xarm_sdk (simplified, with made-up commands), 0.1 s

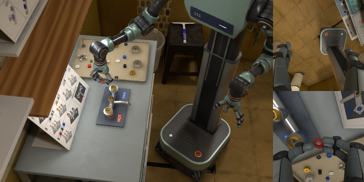R 495 -383 935, 0 0 -100, 19 -98 0, 16, tips 0 -18 129, 12 15 130, -12 16 131. L 243 249 922, -1 -2 -100, -7 -100 2, 126, tips 0 75 145, 12 -74 147, -12 -74 147. Base. Camera 1268 532 2244, -49 -43 -76, -65 76 -1
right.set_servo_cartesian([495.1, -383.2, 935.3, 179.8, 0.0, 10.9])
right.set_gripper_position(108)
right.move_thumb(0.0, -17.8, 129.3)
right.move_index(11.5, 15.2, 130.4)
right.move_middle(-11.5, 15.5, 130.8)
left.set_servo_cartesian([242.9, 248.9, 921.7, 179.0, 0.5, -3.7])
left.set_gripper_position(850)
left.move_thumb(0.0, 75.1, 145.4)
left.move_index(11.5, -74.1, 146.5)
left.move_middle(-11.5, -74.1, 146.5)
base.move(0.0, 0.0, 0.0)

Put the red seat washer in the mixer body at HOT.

right.set_servo_cartesian([527.7, -341.9, 941.2, 179.4, -0.2, 13.4])
right.set_gripper_position(8)
right.move_thumb(0.0, -12.9, 126.9)
right.move_index(11.5, 11.7, 128.6)
right.move_middle(-11.5, 10.7, 128.7)
left.set_servo_cartesian([242.8, 248.7, 921.8, 179.0, 0.5, -3.8])
base.move(0.1, 0.2, 0.0)
